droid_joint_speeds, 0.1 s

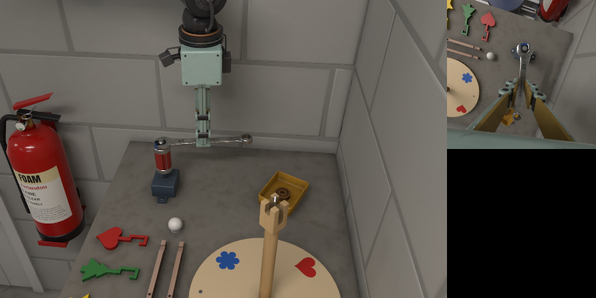R joints -29 43 86 1 52 19, 789 419 165, -1 0 -100, -16 99 0, 19. Torso joints 145. Base. Camera 924 -375 756, -9 78 -62, 99 11 0

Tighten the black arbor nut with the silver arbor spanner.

[0.01, 0.00, 0.00, 0.00, 0.00, 0.10, 1.00, 0.000, 0.000, 0.000, 0.00]
